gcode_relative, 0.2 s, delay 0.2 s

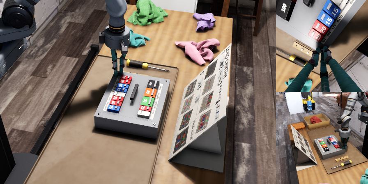R 507 236 920, 0 0 -100, -24 -97 0, 16. Base. Camera 836 -934 1837, -15 75 -65, 97 22 3

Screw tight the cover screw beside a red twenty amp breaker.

G91 G1 X0.0 Y0.0 Z0.0 A0.0 B0.0 C0.0 S0.0
